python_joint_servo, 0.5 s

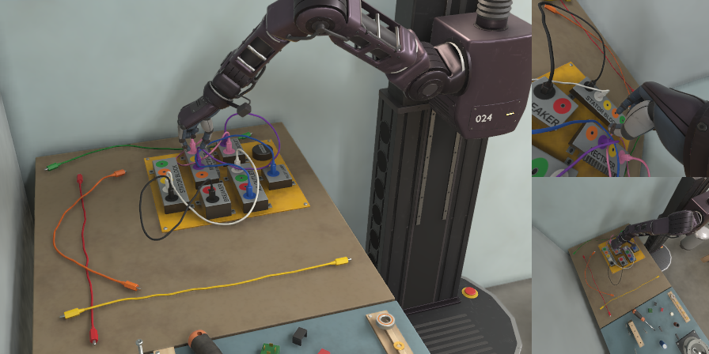R joints 159 47 68 113 -63 -33 -117, -58 -612 108, -18 -1 -98, -2 -100 1, 10, tips 12 23 105, 13 55 105, 5 37 62, -8 34 56, -18 33 50. Torso joints 569. Base. Camera 1167 -810 829, -80 23 -55, 29 96 -1
arm.servo_j([2.780, 0.814, 1.192, 1.970, -1.097, -0.584, -2.035])
arm.gripper.move(0.010)
arm.move_thumb(0.012, 0.023, 0.105)
arm.move_index(0.013, 0.055, 0.105)
arm.move_middle(0.005, 0.037, 0.062)
arm.move_ring(-0.008, 0.034, 0.056)
arm.move_little(-0.018, 0.033, 0.050)
torso.move(0.569)
base.move(0.000, 0.000, 0.000)

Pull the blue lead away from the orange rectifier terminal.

arm.servo_j([2.744, 0.839, 1.196, 1.986, -1.054, -0.630, -2.064])
arm.move_index(0.012, 0.055, 0.105)
arm.move_middle(0.005, 0.036, 0.062)
arm.move_ring(-0.008, 0.034, 0.055)
arm.move_little(-0.017, 0.033, 0.050)
